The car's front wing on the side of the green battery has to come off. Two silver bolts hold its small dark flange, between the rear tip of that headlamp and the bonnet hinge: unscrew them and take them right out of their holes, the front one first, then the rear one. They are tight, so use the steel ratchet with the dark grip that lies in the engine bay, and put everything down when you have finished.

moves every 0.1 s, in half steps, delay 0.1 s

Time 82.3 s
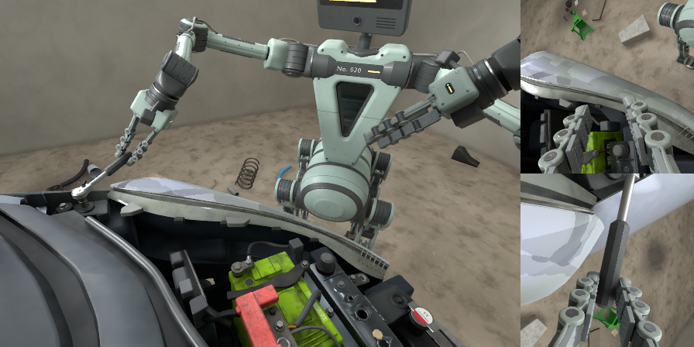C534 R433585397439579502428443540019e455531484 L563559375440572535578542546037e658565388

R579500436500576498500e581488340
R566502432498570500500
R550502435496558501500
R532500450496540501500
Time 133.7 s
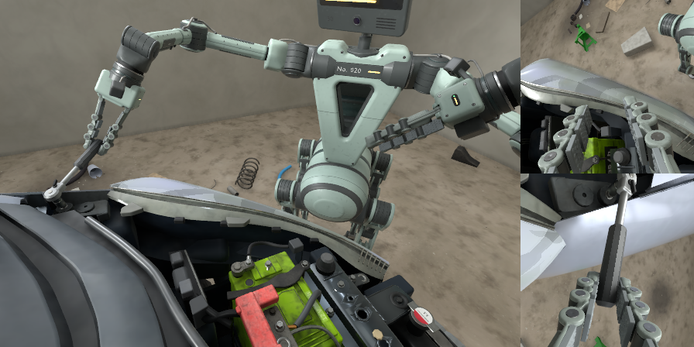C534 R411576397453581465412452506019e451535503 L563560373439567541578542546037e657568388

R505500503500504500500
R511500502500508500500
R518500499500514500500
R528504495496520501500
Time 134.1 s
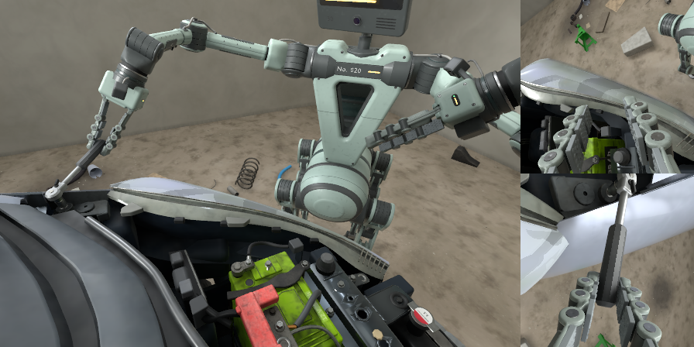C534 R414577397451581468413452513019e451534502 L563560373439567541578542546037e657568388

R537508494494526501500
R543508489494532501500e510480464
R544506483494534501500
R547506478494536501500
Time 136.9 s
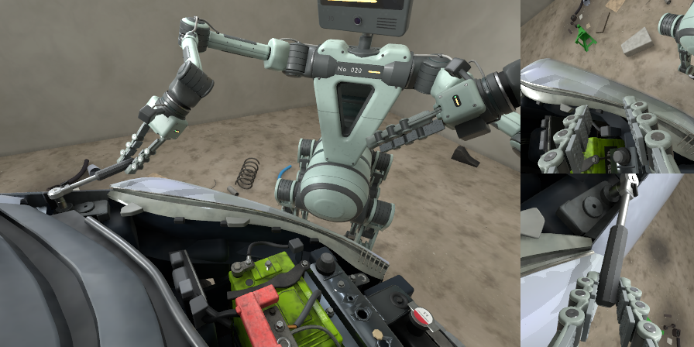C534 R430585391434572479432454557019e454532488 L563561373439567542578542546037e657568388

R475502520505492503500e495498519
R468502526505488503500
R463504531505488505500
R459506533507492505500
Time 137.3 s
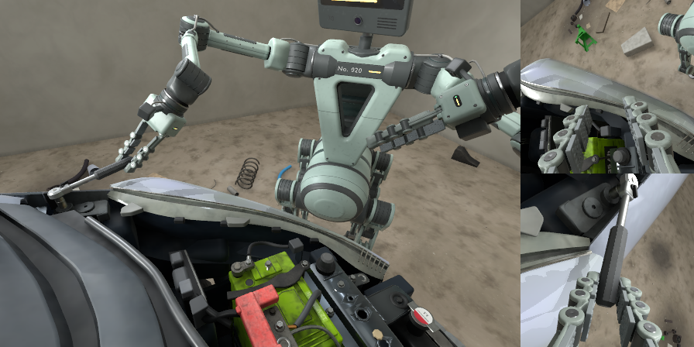C534 R428584392435572475429454554019e453532491 L564561373439567542578542546037e657568388

R459508531507494505500
R461508531
R462508529
hold
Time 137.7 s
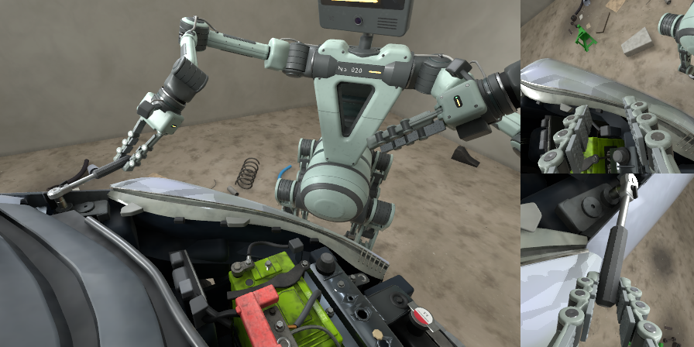C534 R427584393436572473427455551019e452533494 L564561372439567542578542547037e657568388

hold
R453508532505490505500
R443508538505480505500
R438512539507480505500
R436514539507482507500
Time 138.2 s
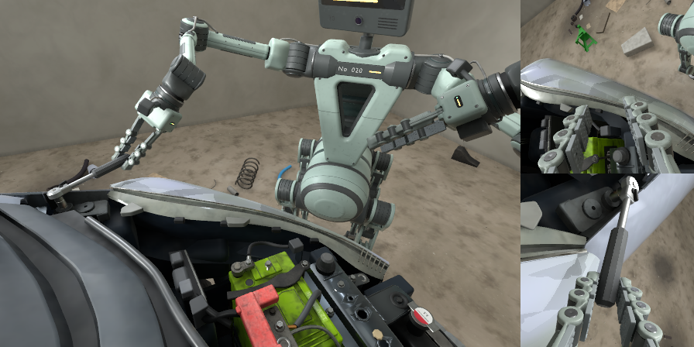C534 R425584394439572466423455545020e451535500 L564561373439567542578542546037e657568388

R439512535507486505500
R444512532507492505500
R448514529
hold
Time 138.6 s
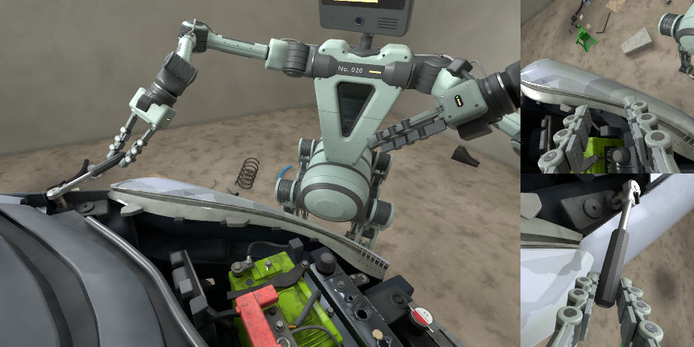C534 R423583395442571460419454537021e450537505 L564561373439567542578542546037e657568388

hold
R444516530509496505500
R439516533507490505500
R438516531507490503500
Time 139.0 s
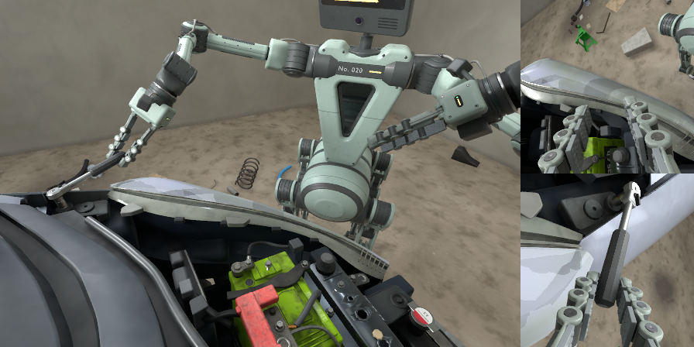C534 R422583396443571458418453534021e450538508 L564561373439567542578542546037e657568388

R442518528509494503500
R449518525509498503500
hold
hold
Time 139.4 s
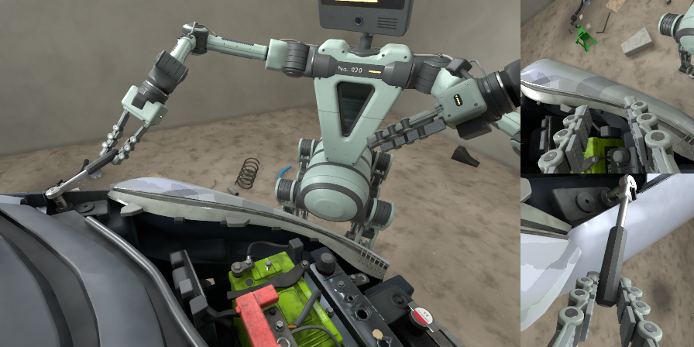C534 R416585399445571456417453528019e449540511 L563560373439567541578542546037e657568388

hold
R502498500503504504500
R513496496503508506500
R527496489505516507500
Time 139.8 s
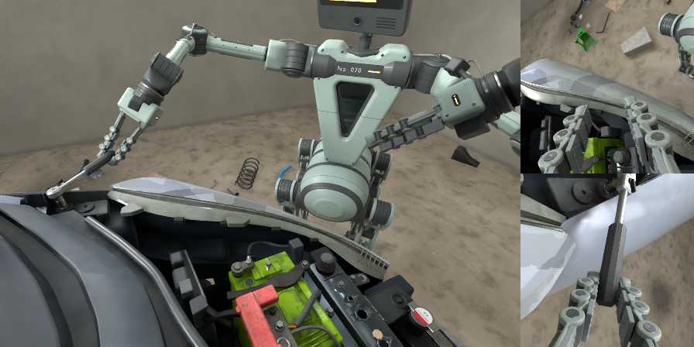C534 R416585399442570459418450529018e449539509 L563560373439567541578542546037e657568388

R536500484506524511500e511468433
R545502476506534513500
R550500471506540511500
R546500470503538506500
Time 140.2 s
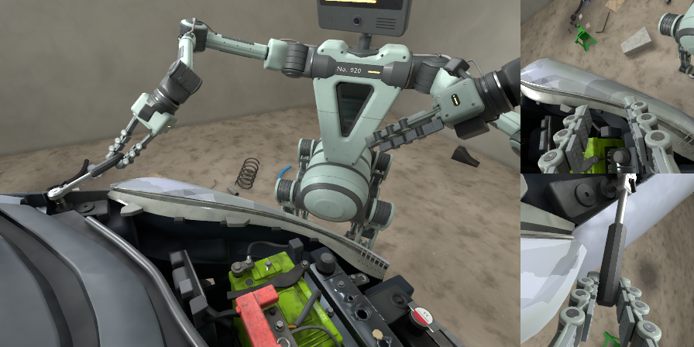C534 R425585394428567479433441545018e454532490 L563560373439567541578542546037e657568388

R536502474501532504500
R525502480500522502500
R516500485500514502500
R509500492498506500500
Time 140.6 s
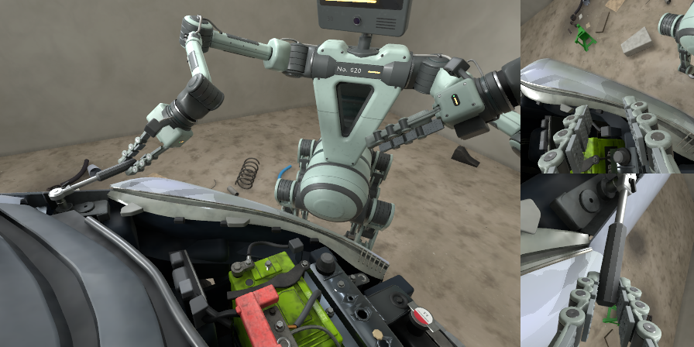C534 R431585390424565493443440556018e460530475 L563560373439568541578542546037e657568388

hold
hold
R512498486500512500500
R526498471500528498500
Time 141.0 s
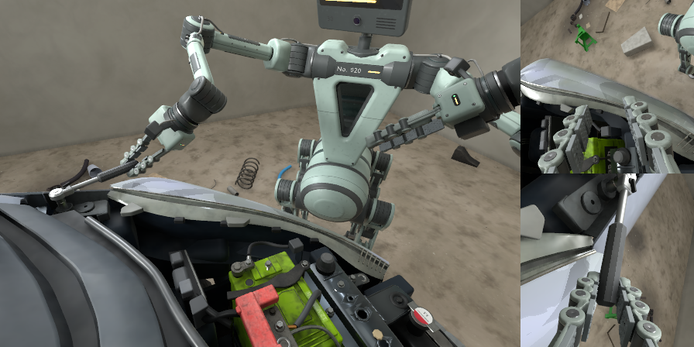C534 R432585389425565495445440558018e461530472 L563560373439567541578542546037e657568388

R533500454498542500500
R533502444498548502500 L500500500
R529500444500544502500
R521500454498536500500
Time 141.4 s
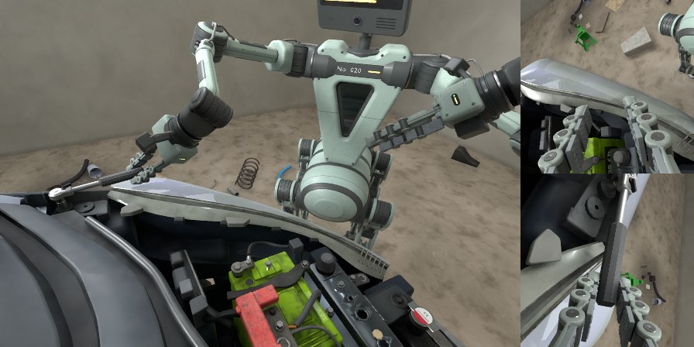C534 R439585379428566521466440573018e479535447 L563560373439568541578542546037e657568388

R506500485498510500500
R489500522498480502500
R475496547498460498500
R463494559500450498500
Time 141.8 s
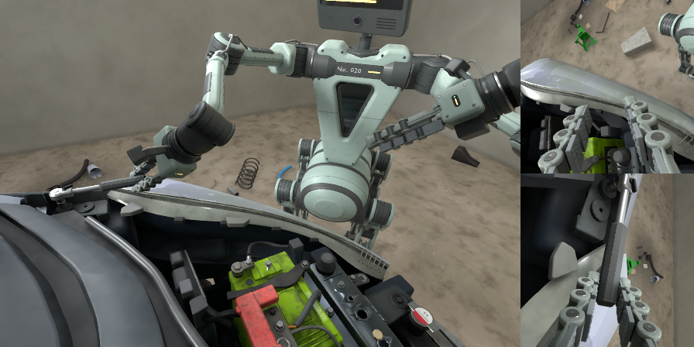C534 R440586378427565520468441574019e474533453 L563560373439567542578542546037e657568388

R452498567504440499500e406472641
R432504576504432499500
R419504572502426498500
R419504558504430499500
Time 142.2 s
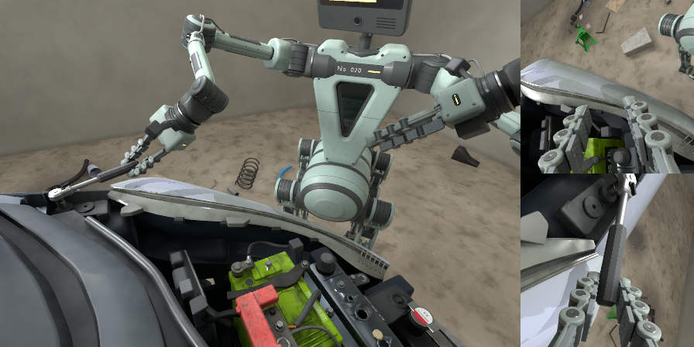C534 R429585392427566483436442550019e453532490 L563560373439567542578542546037e657568388

R429504538502444502500
R455502522502466502500
R479502510502488502500
hold
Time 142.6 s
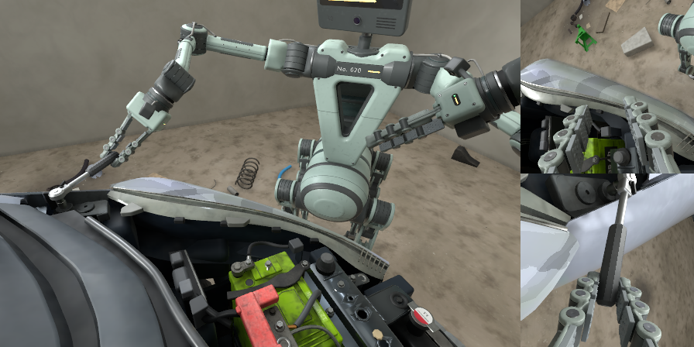C534 R416585399438565457422441523018e449539510 L563560373439567542578542546037e657568388

hold
hold
R523500492500518498500
R549500480497538496500
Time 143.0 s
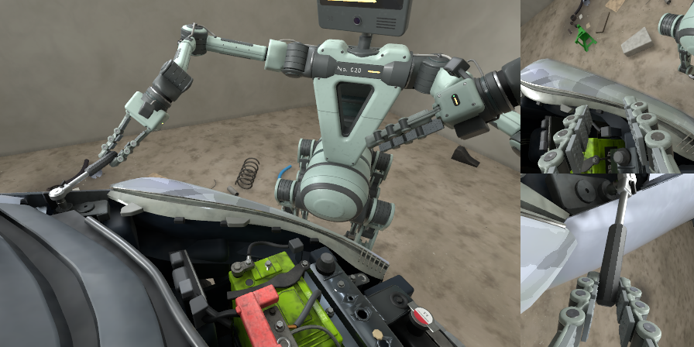C534 R418586399435565460424441528018e450538508 L563560373439568541578542546037e657568388

R570498458500558498500
R579498440500572498500
R572498431500570500500
R554500432498560500500
